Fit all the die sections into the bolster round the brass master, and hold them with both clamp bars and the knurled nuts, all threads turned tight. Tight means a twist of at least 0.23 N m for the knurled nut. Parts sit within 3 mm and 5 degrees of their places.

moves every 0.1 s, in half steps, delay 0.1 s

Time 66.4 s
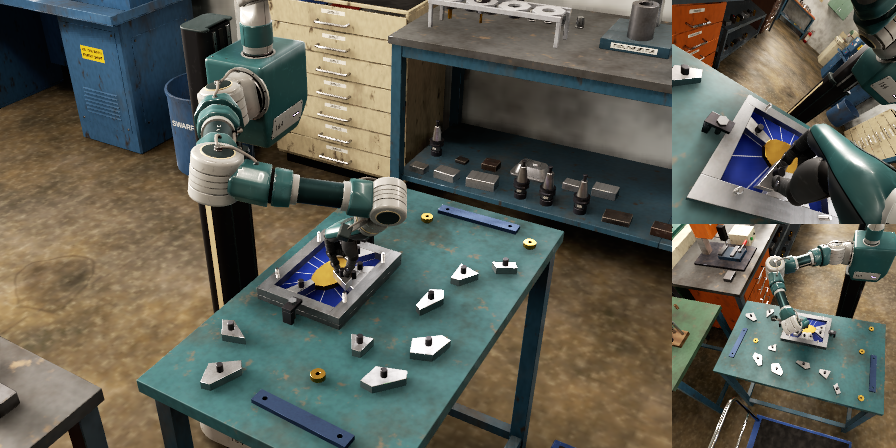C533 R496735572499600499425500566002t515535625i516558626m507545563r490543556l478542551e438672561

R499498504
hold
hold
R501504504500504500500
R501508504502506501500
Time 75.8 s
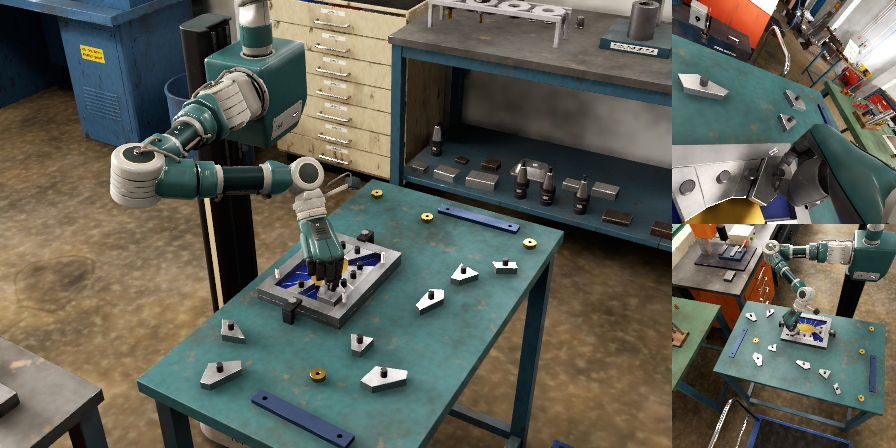C533 R490738565501600498538498408002t515534625i516557626m506545563r490542556l478541551e401675565

R500504500
R499506502
R501508503
R501510504t502514496r500501499
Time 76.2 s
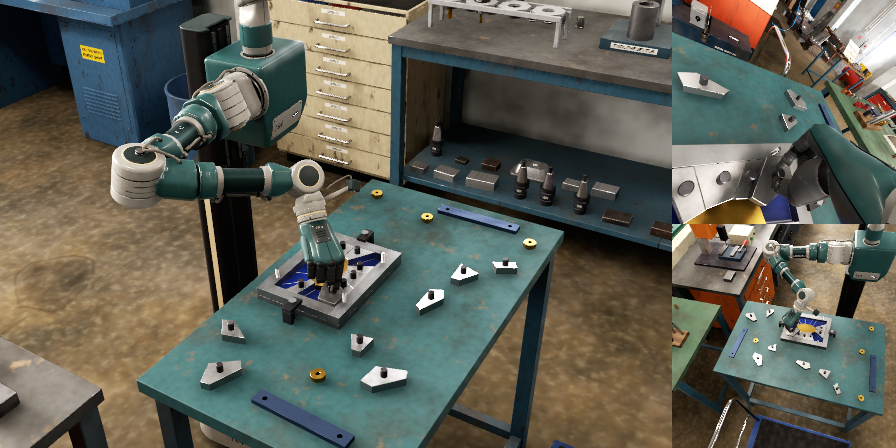C533 R490740565501600498539498408002t515534625i516556626m506545563r490542556l478541551e401675565

R499512504
hold
R499500502
hold
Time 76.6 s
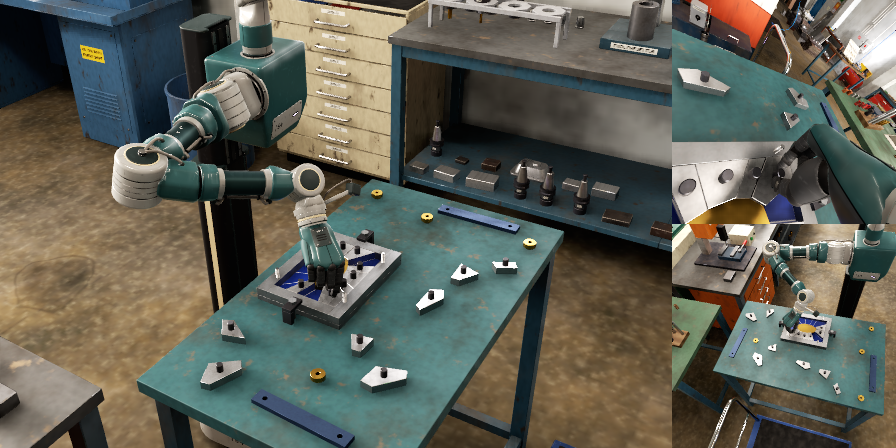C533 R490742565501600498539498408002t515534625i516556626m506545563r490543556l478541551e402675565

hold
R499498502t502512496i502490496
Rt501505499i501496499
R499486502t500499500i500501500
R503472503t500499500
R516458504t500499500i500502500
R533452503t500498500i499503500e527490490
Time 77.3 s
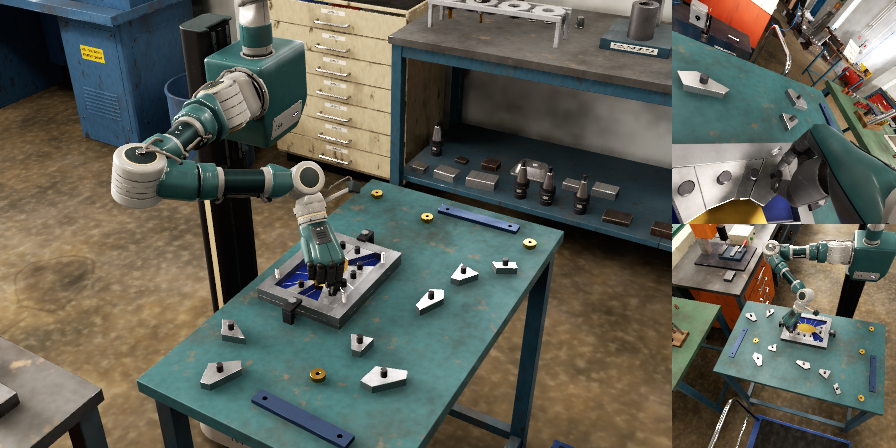C533 R491738565501600498538498408004t515532625i516557626m506545563r490543556l478541551e402674565

R567466503t500494500i499508500m500499505r500498504l500499502
R597484503i499509500m500499504r500499504l501498505
R620494503502498501500m500499507r500498507l500499504
R626498503m500500504
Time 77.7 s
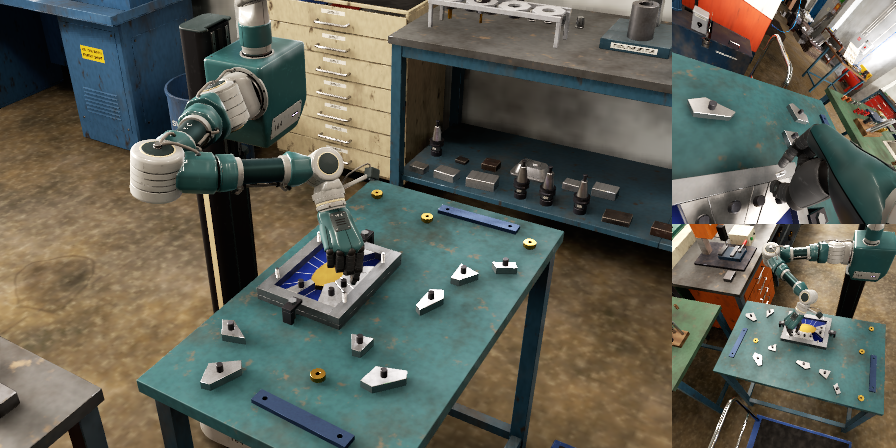C533 R503733565500600498538498408011t515528625i515564626m507544566r490541559l478540553e415670562

R625498502m500501504r500500503l500500502
R620500503501500498500m500500502r500500502
R604512501m500500502r500500502
R580524501m500500502r500500502l501500502
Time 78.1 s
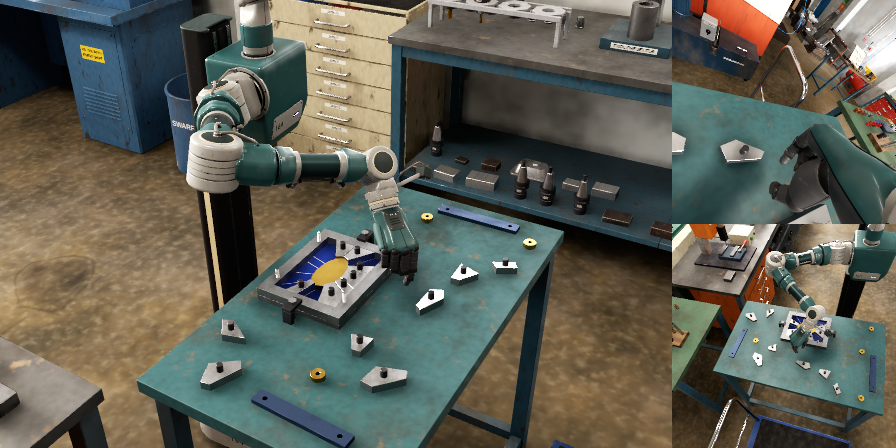C533 R532733565500600499539500408015t515526625i515568626m507544572r490541564l478540557e446666563

R549534500r500500502e551506512
R521536501m499500502e530512506
R504522501l500500501e508510501
Rm500500501l500499501
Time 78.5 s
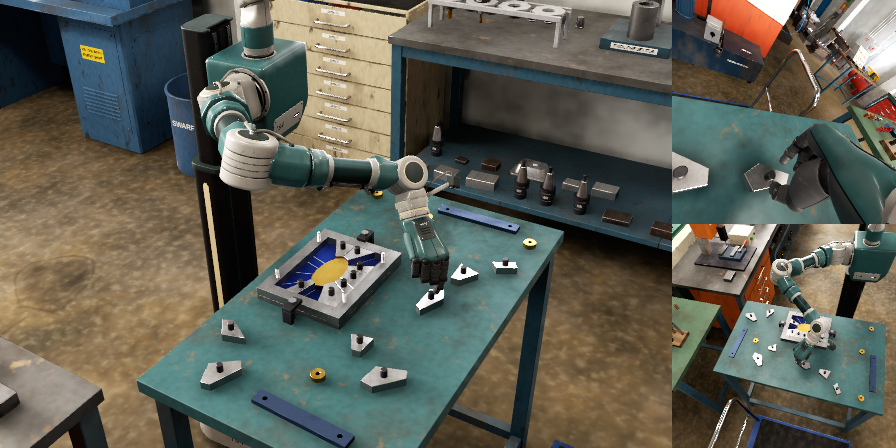C533 R541739565500600499539500408015t515526625i515568626m506544573r490541566l479540559e453667564

hold
R499498502
hold
hold
R499510504500498500500t500505500i500496500
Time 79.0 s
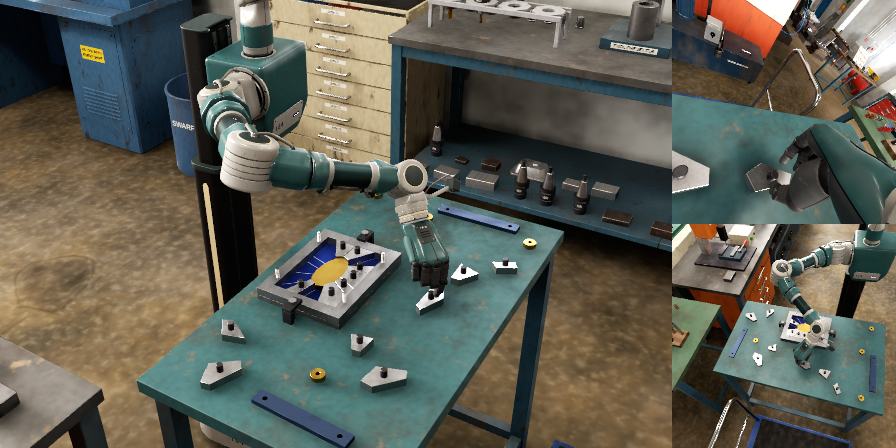C533 R541740565500600499539499408015t515526625i515568626m506544574r490540566l478539560e453668564

R499520504500496500500t500507500i500494500
R499522502500496500500i500493500
R499516502t500506500i500493500
R499510502t500506500i501493500
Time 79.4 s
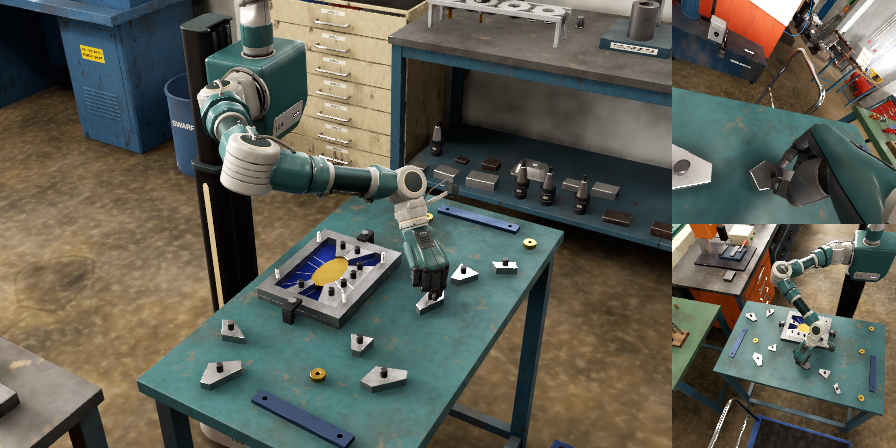C533 R541744565501600500541499409004t515533625i515561626m506544574r490540566l478539560e454669564

R499506502t500501499i501493499
R499502502t501504499i501496499
Rt501509497i501493497m500500498r500500498l500501499
Rt501512497i501493497m500500497r500500497l501500497
Rt501511497m500500497r500500497l501501497
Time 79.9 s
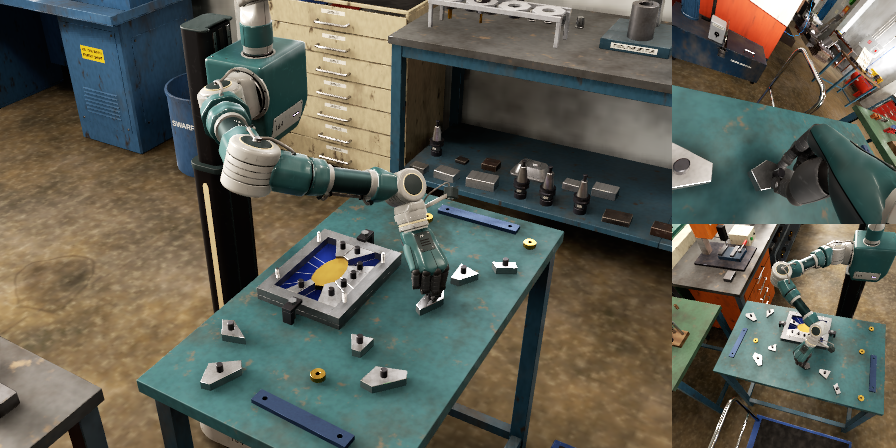C533 R541745565501600500541499409002t515534625i516557626m506544573r490541565l478539559e454670564

Rm500500497r500500497
Ri501492498m500500497r500500497l500500498
Rm500500497r500500497l500500498
hold
Rt502512497i502491497m500500497r500501497l500501498
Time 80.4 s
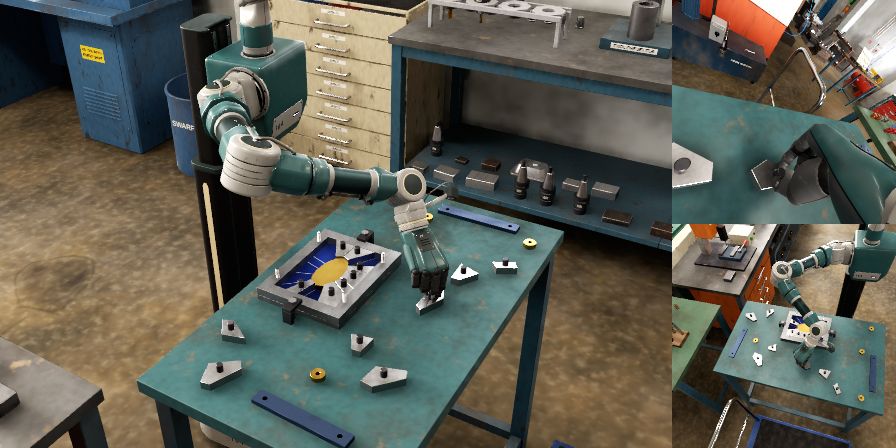C533 R541745565501600500541499409001t515534625i516557626m507544568r490540560l479540555e454670564

Rt502514496i502489496m500500497l501501498
R499500504m500500497r500501497l500501498
R499488504m500500497l500501498
R499472502r500501498
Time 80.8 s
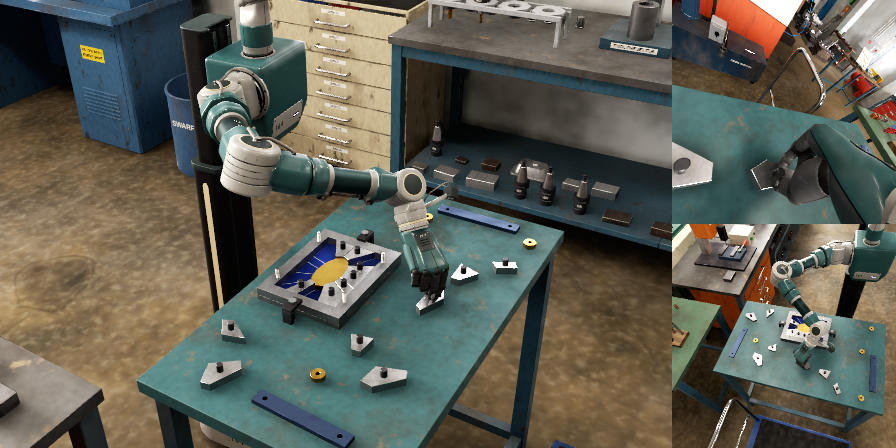C533 R541745565501600500541499409001t515535625i516557626m507544565r490541558l479541552e454670564

R499448502
R494430504500506500500
R480426508500528500500
R462440512500554500500
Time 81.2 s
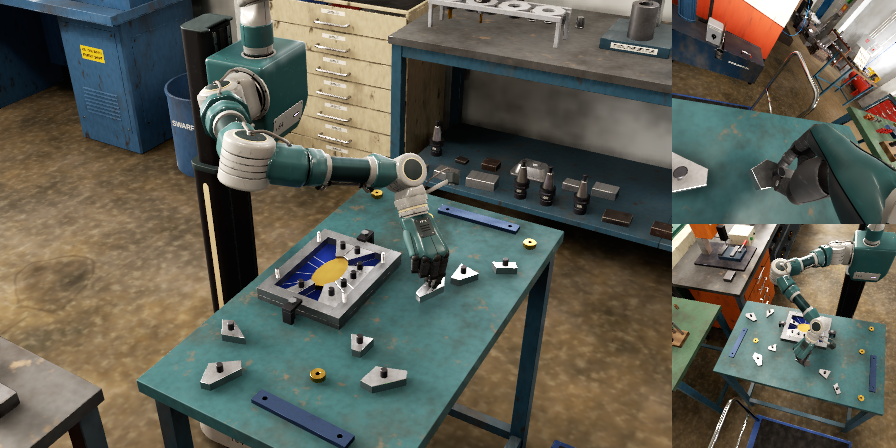C533 R540735565501600500538499408001t515535625i516558626m507544563r490542556l478542551e452666564

R450464514500574500500
R443484516499584502500e524490509
R440496514499588502500e526494509
R438496514499590502500e522484510
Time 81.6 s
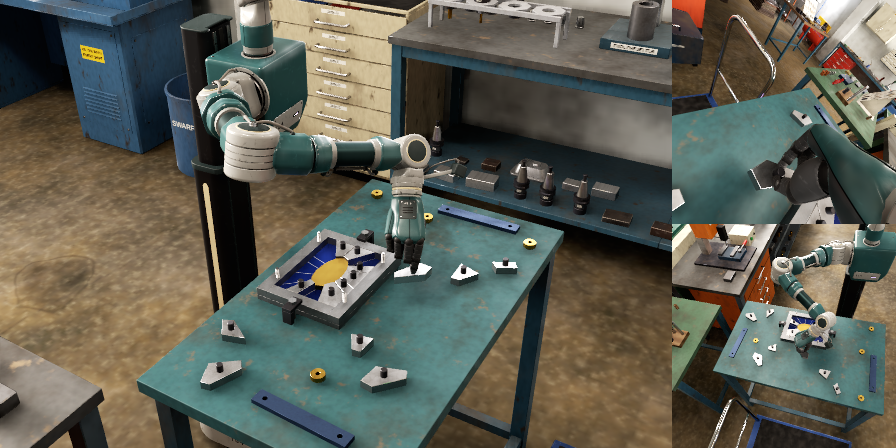C533 R530729567501600500487500401001t515535625i516558626m507544563r490542556l478542551e455663565

R437498516501590503500e519474511
R439496516501590503500e515468512
R440498514499590502500e506474508
R438496514499590502500e492492499
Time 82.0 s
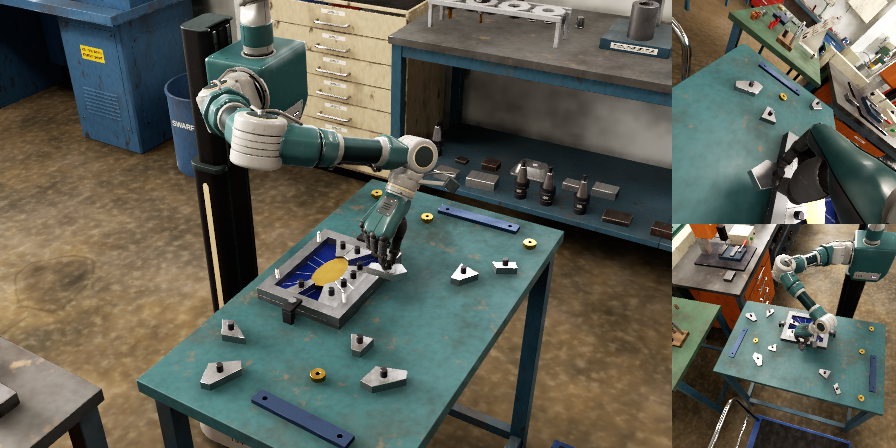C533 R516729570501600499426500433001t515535625i516558626m507544563r490542556l478542551e458657567

R438496514501590503500e478510490
R438498514501590503500e467514486
R438498512499590502500
R438498514499590502500
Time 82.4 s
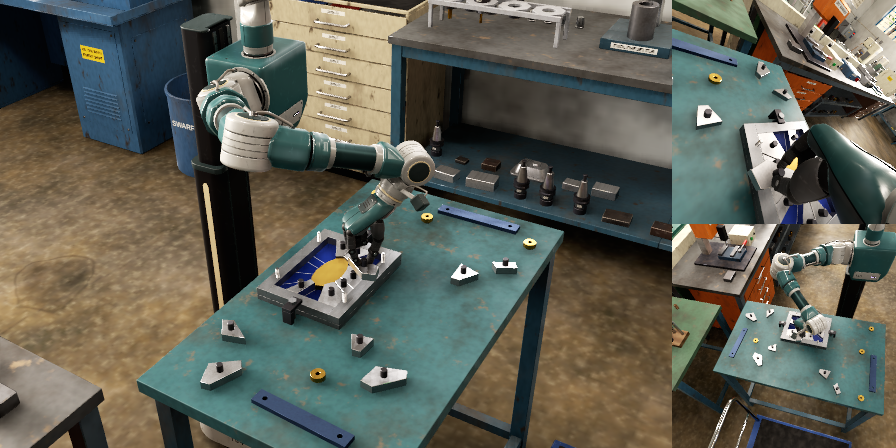C533 R505729571501600499402500482001t515535625i516558626m507544563r490542556l478542551e454658566

R438498514502590501500
R438498514502588501500
R438496512500588500500e411516487
R438496514500588500500
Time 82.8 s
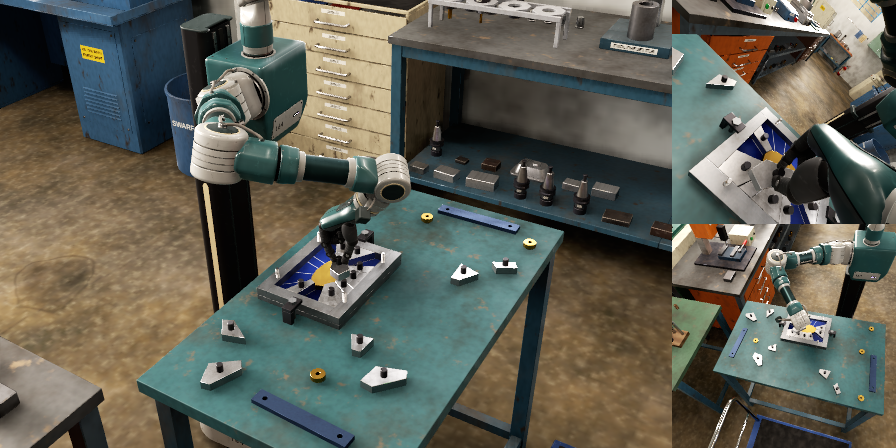C533 R492729573500600499410501543001t515535625i516558626m507544563r490542556l478542551e440662562

R438498514502590501500
R438498514502588501500
R438498512500586500500
R440498513500584500500
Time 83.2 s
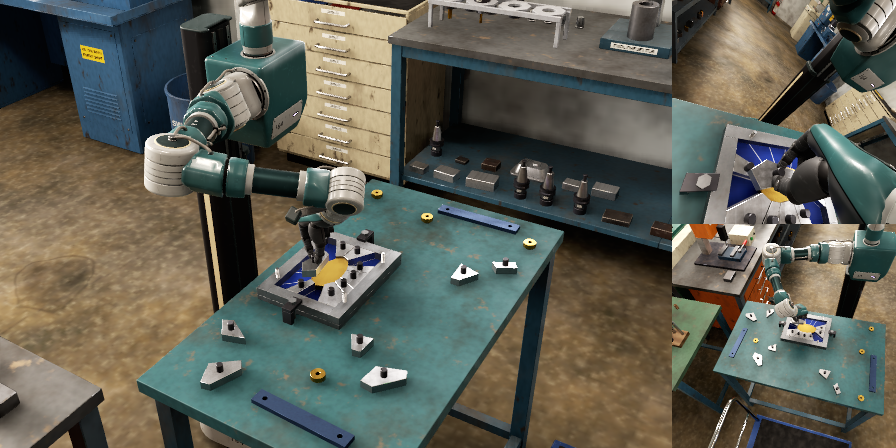C533 R478729576500600499460501591001t515535625i516558626m507544563r490542556l478542551e412669563

R449506512500572500500
R461518509502556501500
R478528507502534501500
R490532505
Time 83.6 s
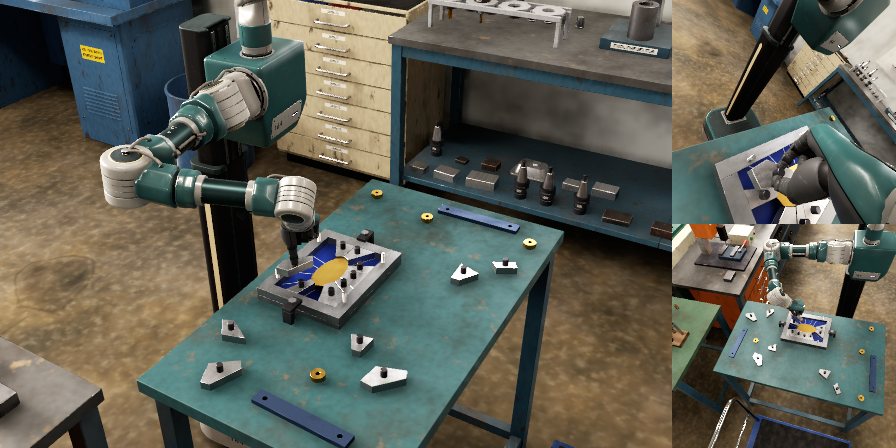C533 R470732577500600500500500600001t515535625i516558626m507544563r490542556l478542551e395677568

R499522504
R499508502498500499500
R499498502
hold
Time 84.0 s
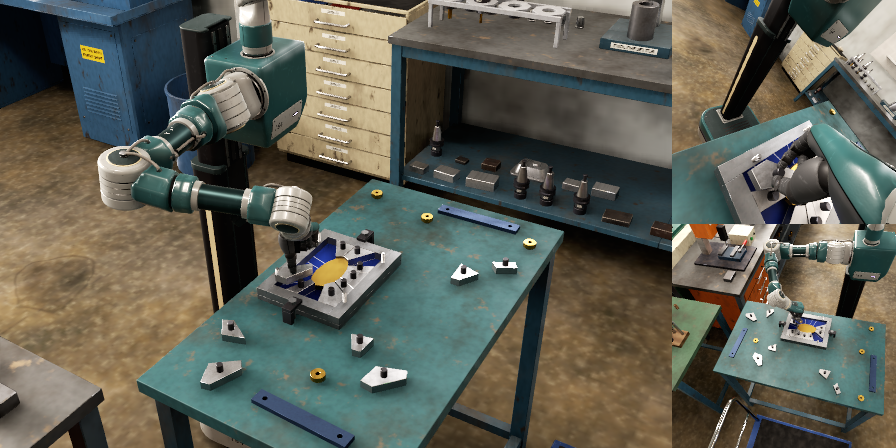C533 R470736577500600499501501600001t515535625i516558626m507544563r490542556l478542551e394677568

hold
hold
R499502502501498503500
R500506500503498503500
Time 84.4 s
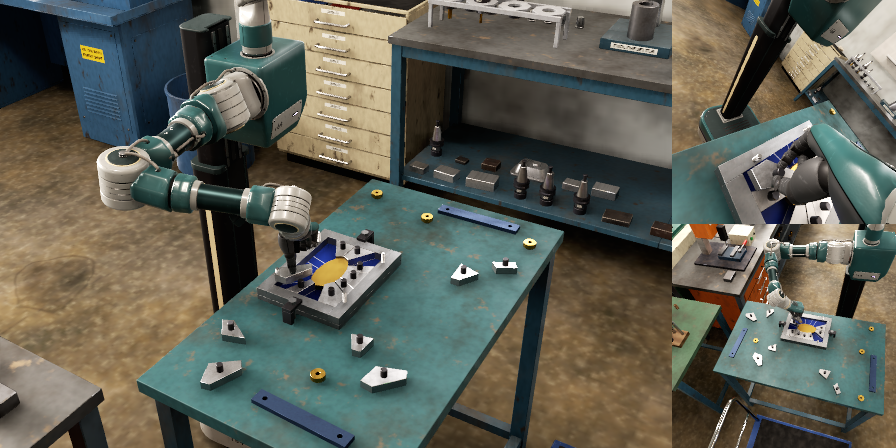C533 R470736577500600499501501600001t515535625i516558626m507544563r490542556l478542551e394677568

R502508501
R499506502
R499506504
R497504503
